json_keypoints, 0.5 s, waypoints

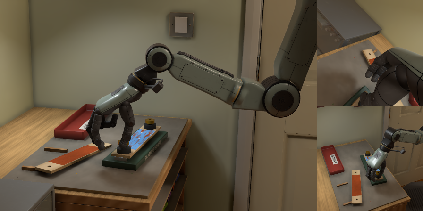R 548 305 933, 1 0 -100, 82 57 0, 38, tips 21 30 148, 31 86 150, 8 87 150, -13 49 79. Camera -189 1415 1407, 46 -85 -27, -88 -48 2
{"arm": {"points": [547.8, 305.2, 1052.7, 524.8, 288.9, 932.6, 572.1, 321.6, 932.9], "thumb": [20.6, 29.8, 147.9], "index": [30.9, 86.3, 149.7], "middle": [8.4, 86.6, 149.8], "ring": [-13.5, 48.7, 79.2]}}

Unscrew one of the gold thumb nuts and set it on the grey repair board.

{"arm": {"points": [541.0, 273.6, 1051.9, 514.4, 257.3, 931.7, 568.8, 290.2, 932.0], "thumb": [19.1, 23.8, 148.8], "ring": [-13.5, 48.7, 78.6]}}
